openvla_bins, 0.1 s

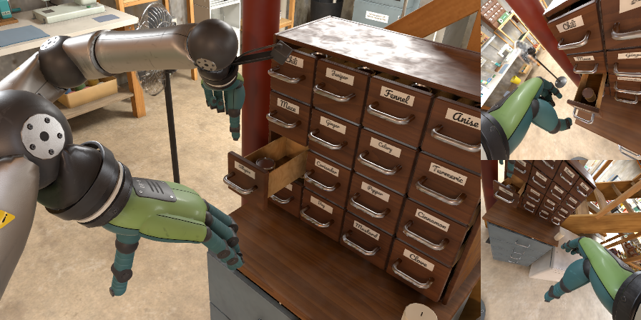R -74 114 465, 0 83 56, 88 -26 39, 96, tips 15 -12 123, 21 106 124, 4 106 125, -13 107 122, -28 104 102. L -8 -69 825, 8 82 56, -1 57 -82, 32, tips 15 -14 124, 15 -79 125, 6 -43 74, -10 -40 66, -21 -39 59. Camera 720, 0 -83 -56

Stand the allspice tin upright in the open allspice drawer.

128 128 128 128 128 128 255 128 128 128 128 128 128 128 128 128 128 128 128 128 128 128 127 128 128 128 128 128 85 128 128 128 128 128 128 128 128 128 128 128 128 128 128 128
